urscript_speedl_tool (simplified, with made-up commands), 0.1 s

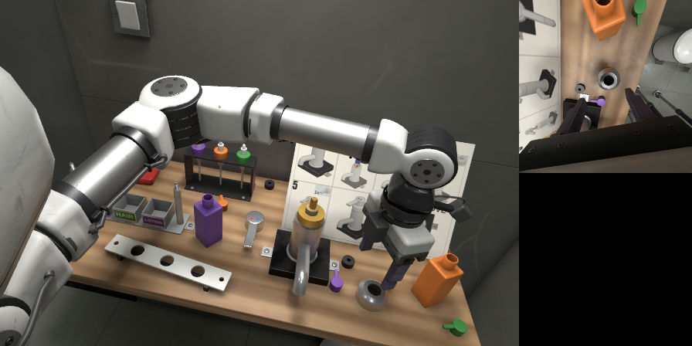R 236 461 353, 0 100 0, 22 0 -98, 69. Base. Camera 557, 5 62 78, 100 -8 0

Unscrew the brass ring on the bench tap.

speedl(in_tool([-0.120, -0.116, -0.164, 0.01, 0.03, 0.33]), a=5)
rq_move(102)
set_base([0.000, 0.000, 0.00])
